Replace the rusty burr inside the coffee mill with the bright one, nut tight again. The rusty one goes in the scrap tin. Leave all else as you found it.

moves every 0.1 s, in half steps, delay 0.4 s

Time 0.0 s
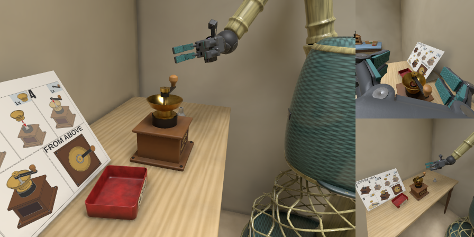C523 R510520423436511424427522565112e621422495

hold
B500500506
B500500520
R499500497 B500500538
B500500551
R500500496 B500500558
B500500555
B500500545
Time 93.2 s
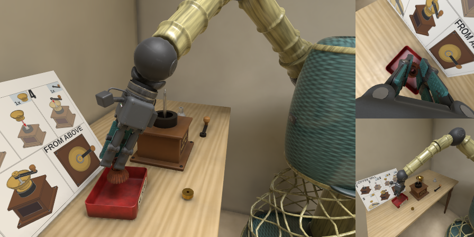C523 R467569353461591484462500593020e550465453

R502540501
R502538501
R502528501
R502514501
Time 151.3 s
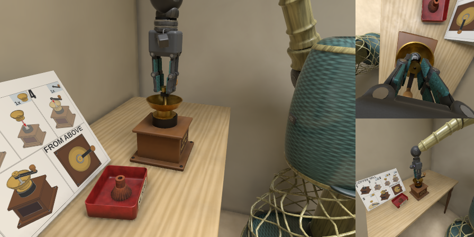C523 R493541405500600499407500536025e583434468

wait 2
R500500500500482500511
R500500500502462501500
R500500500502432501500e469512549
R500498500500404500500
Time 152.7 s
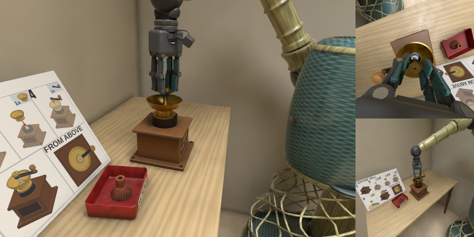C523 R493540405500600500432500427036e569441489

R500500500502390501500e455552540
R503500499500390500500
R500502500500390500500e458554535
R501502498500390500500
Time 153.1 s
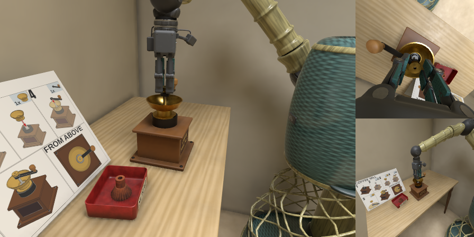C523 R493540405500600500498500400036e558451501

R501500498500390500500e463554524
R501500498500390500500
R500500500500390500500e467552517
R500500500502390501500
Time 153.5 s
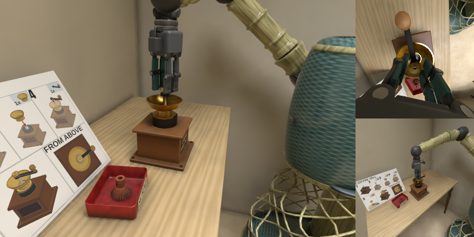C523 R493540405499600500579500439036e549462509

R500502500502390501500e471550514
R501502498500390500500
R500502500500392500500e475548510
R500500500500394500500
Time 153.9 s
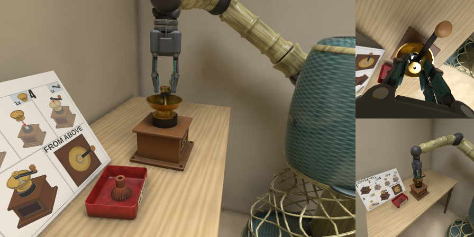C523 R493540405500600500598500517036e542473514

R501500498500396500500e478542505
R501500498500396500500
R500500500500394500500e481540502
R500500500502394501500e481542502
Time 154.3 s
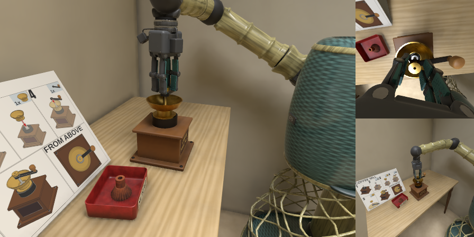C523 R493541405500600500554500584036e536484517

R500500500500428500500
R501500498500468500500
hold
hold
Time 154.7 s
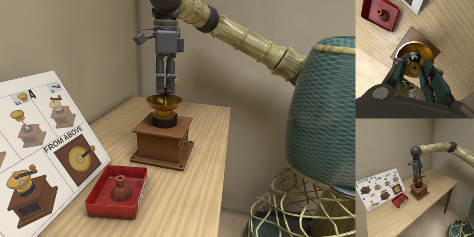C523 R493541405500600500478500598036e532492518

R502500501500518500481
R504500502500538500500e506488501
R503498499500566500500
R501500498500590500500e514470498
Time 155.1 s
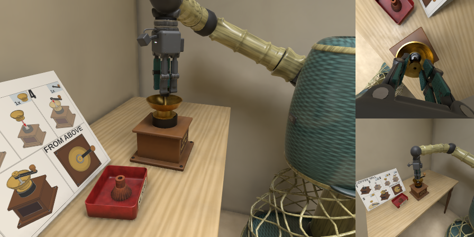C523 R493541404500600500456500590036e530496518

R502500501500602500500
R502500501500604500500e518462495
R502500501500606500500
R502500501501606498500e521458493
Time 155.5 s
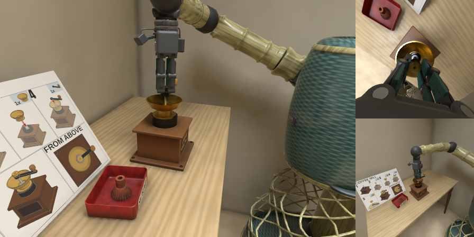C523 R493541405500600500492500600025e532493518

R502500501501606498500
R502500501500608500500e525454490
R504500502501612498500
R504500502501610498500e529452483
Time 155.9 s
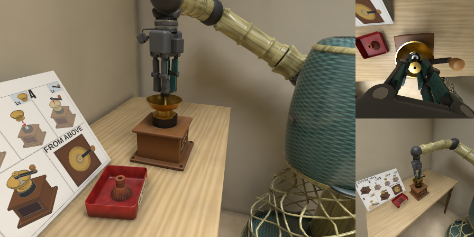C523 R493541404500600500557500582025e536484517

R504500502501610498500e529454481
R504500502501610498500e531452478
R504500502501610498500
R505500503501610498500e537448471
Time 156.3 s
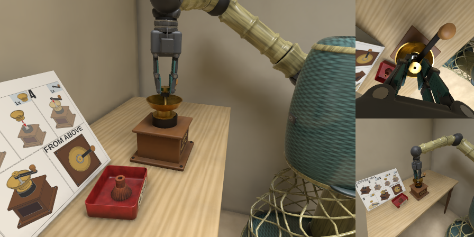C523 R493541404500600499600500504025e541474515

R505500503501610498500
R505500503501612498500e540450464
R505500503501612498500
R506500501501610498500e545452455
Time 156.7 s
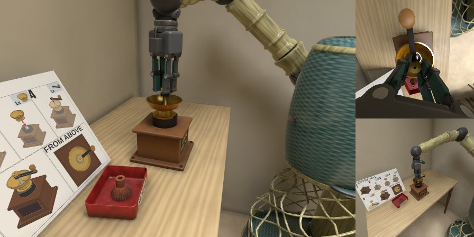C523 R493541405499600499571500429025e549463510

R506500501501612498500
R506498501501610498500e547454445
R506498501501608498500
R504498500501608498500e550458435
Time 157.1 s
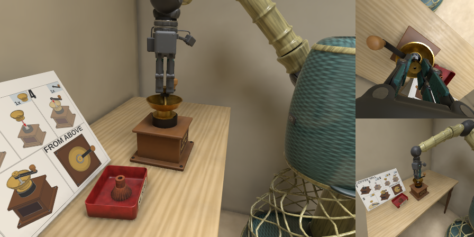C523 R493541405499600500506500400025e557453502

R504498500501610498500
R504500500501612498500e553466428
R504500500501612498500
R504498500501608498500e552476421
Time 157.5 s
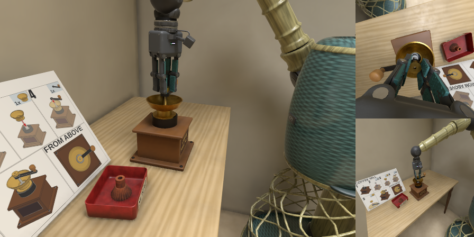C523 R493541405499600500423499436025e567443491

R504498500501576498500
R503498499501534498500
hold
hold
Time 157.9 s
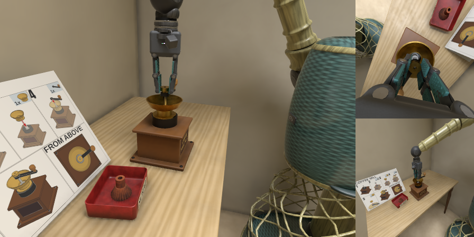C523 R493541405500600499401500514025e579435476

R503498499500484500511
R503498499500464500500
R503498499501432498500e464514554
R500500500501404498500
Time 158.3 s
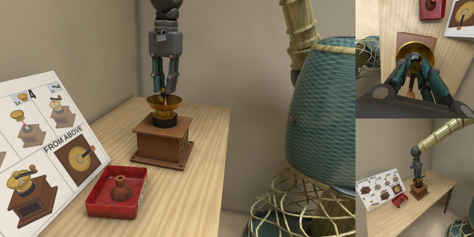C523 R493541405500600500408500538025e583434468

R499502502500390500500e446530578
R500500500500388500500
R500500500500390500500e447540572
R500500500500390500500
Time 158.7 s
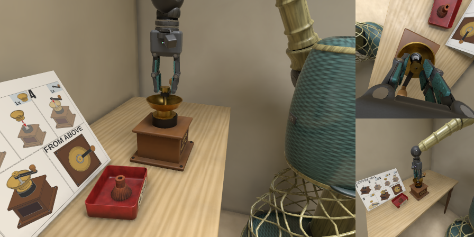C523 R494540405500600500400500502036e580435474

R500502500500390500500e449544562
R501500498500390500500
R501500498500390500500e451550549
R500500500500390500500
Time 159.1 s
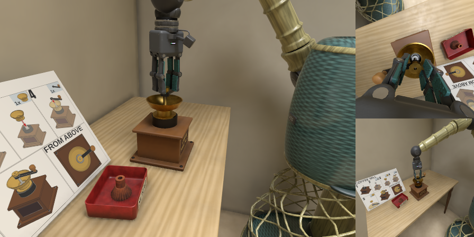C523 R493541405500600500424500435036e568442489

R500500500500392500500e455554542
R501500498500390500500
R500502500500388500500e460554531
R500502500500388500500
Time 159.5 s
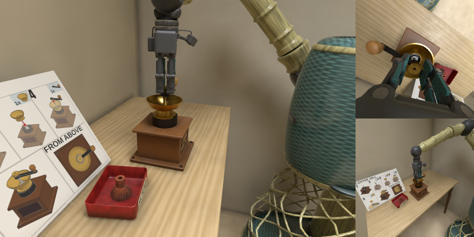C523 R493541405500600500498500400036e558452502

R500500500500390500500e463554524
R501500498500390500500
R501502498500390500500e467552517
R500500500500390500500
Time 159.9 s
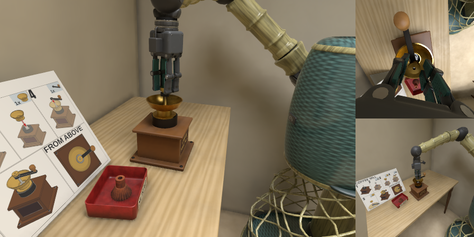C523 R493541405500600500572500431036e549463510

R500500500500390500500e471548513
R501500498502388501500e472550511
R501502498502392501500
R501500498500394500500e479542507
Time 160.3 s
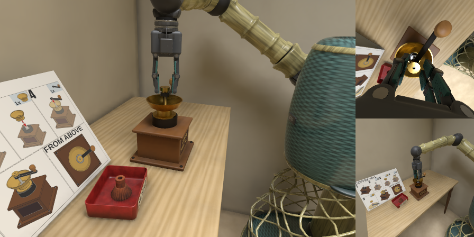C523 R493541405500600500599500516036e542474515

R500498500500396500500e478544509
R499502502500396500500
R500502500500394500500e482540505
R501500498500396500500
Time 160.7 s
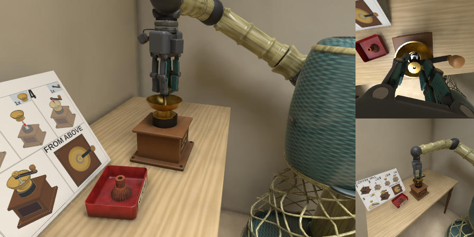C523 R493541405500600500555500584036e536484517

R500500500500426500500e488528501
R501500498500468500500
hold
hold
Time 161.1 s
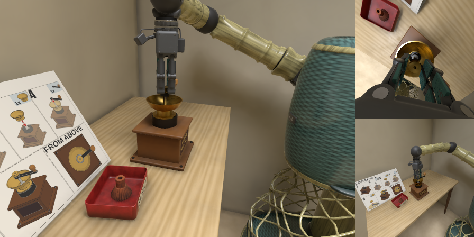C523 R493541405500600500479500598036e532493518

R502500501500516500481
R502500501500536500500
R500498500500566500500e510478498
R503498499500592500500
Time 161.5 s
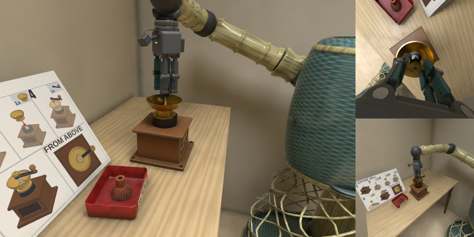C523 R493541404500600500457500590036e530497518

R503498499500602500500e517464497
R502498501500604500500
R502498501500606500500e519460494
R502498501501606498500
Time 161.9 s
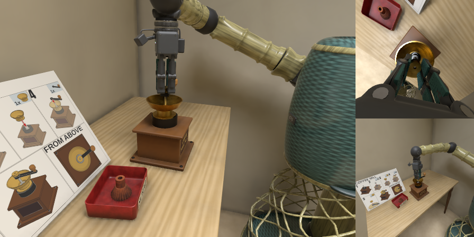C523 R493541405500600500492500600025e532494518

R502498501501606498500e522456491
R504498502500610500500e525456490
R504498502500610500500
R504498502501612498500e530448484
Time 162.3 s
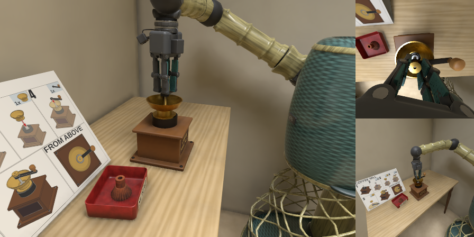C523 R493541404500600500557500582025e536485517

R504498502503610499500e529450481
R505498503503610499500
R505498503501610498500e535448475
R505498503501612498500
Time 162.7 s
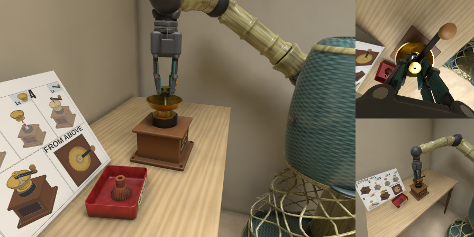C523 R493541404500600499600500505025e541476515

R505498503501612498500e538448468
R505498503501612498500
R506498501501612498500e542450460
R506498501501610498500
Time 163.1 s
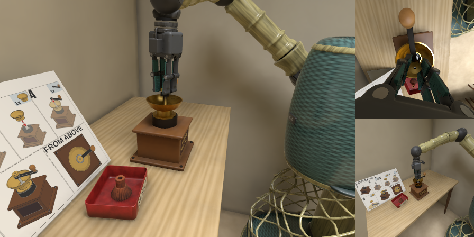C523 R493541405499600499571500429025e548465511

R506498501501610498500e546452452
R506498501501612498500
R506498501501610498490e549454442
R506498501501610498500
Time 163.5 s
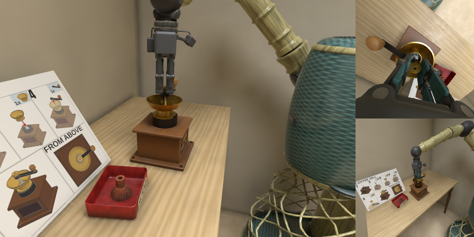C523 R493541405499600500495500400025e556454503

R506498501501610498500e553460433
R504498500501612498500
R504498500501612498500e554468422
R504498500503610499500e552474423
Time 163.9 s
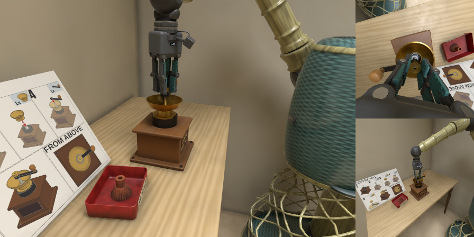C523 R493541405500600500423500436025e566444492

R504498500503578499500
R504498500503532499500
hold
hold
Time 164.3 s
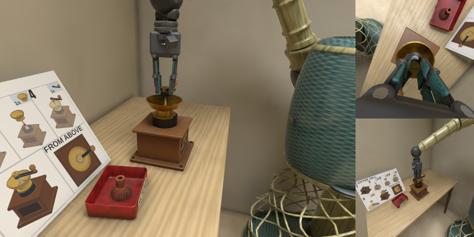C523 R493541405500600499401500514025e578436477

R502498501500500500500
hold
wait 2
R500500500500500500500
hold
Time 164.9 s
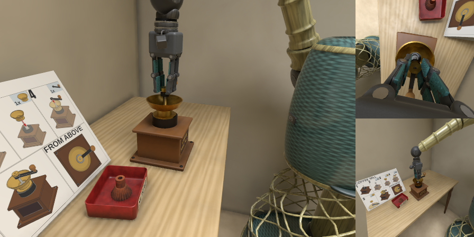C523 R493541405500600500408500539025e582434470

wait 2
R502498501500482500511
R503498499500462500500
R503498499500432500500e468514551
R503498499500404500500
R499500502500392500500e447530576
R500500500500390500500
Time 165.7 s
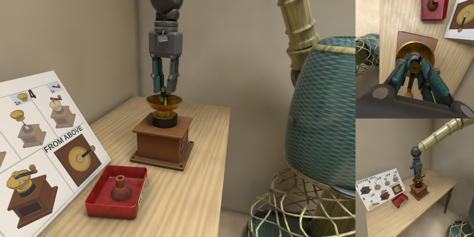C523 R493541405500600500405500530033e582434470

R501500498500390500500e444542568
R501500498502390501500
R499502502500390500500e449546557
R500500500500390500500e448550555
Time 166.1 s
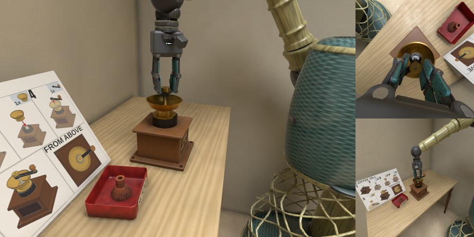C523 R493541405500600500404500471036e573438483

R500500500500390500500
R501500498500392500500e455552542
R501500498500390500500
R500502500500390500500e458554535
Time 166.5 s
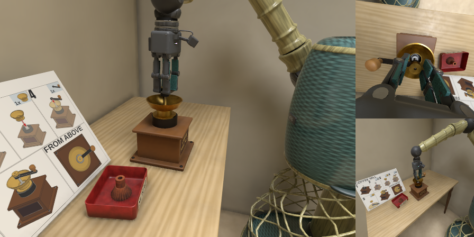C523 R493541405500600500467500406036e562447497

R500502500500390500500
R501502498500390500500e463552526
R501500498502390501500e463554524
R500500500502390501500
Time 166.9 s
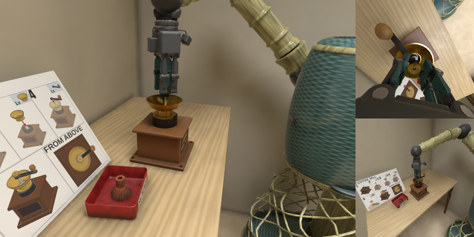C523 R493541405500600500538500408036e553458507

R500500500500390500500e469550518
R500500500500390500500
R500502500500388500500e471550513
R501500498500390500500
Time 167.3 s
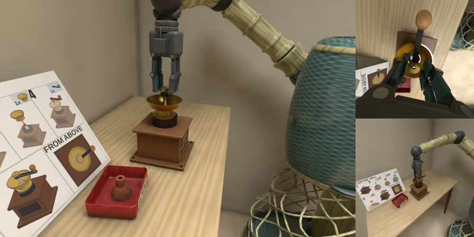C523 R493541405500600500594500466036e544470513

R501500498500392500500e476548508
R501500498500394500500
R500502500500396500500e478544505
R500500500500394500500
